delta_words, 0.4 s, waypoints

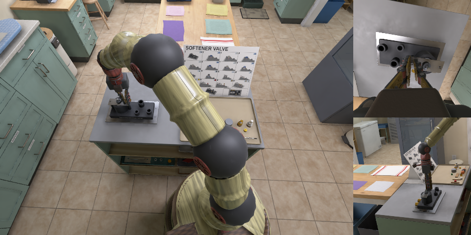R -269 737 547, 0 100 0, -99 0 -15, 8. Camera 861, 0 86 52, 100 0 0

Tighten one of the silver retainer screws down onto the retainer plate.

R left 5 away 2 cw 53 close 1
